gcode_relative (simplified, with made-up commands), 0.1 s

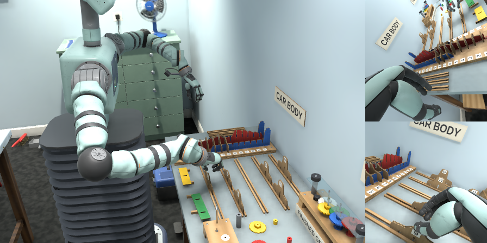R 412 -276 59, -2 48 -88, 100 8 1, 13, tips 13 26 104, 17 52 105, 3 52 105. L 407 191 137, 0 0 -100, -70 71 0, 30, tips 12 -18 105, 18 -60 106, 4 -61 105. Base. Camera 265 -1310 751, 5 90 -43, 100 -8 -5

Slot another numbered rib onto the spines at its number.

T1 G91 G1 X-1.7 Y-4.1 Z-4.5 A0.7 B0.1 C0.0 S12.9
T2 G91 G1 X0.0 Y0.0 Z0.0 A0.0 B0.0 C0.0 S30.0
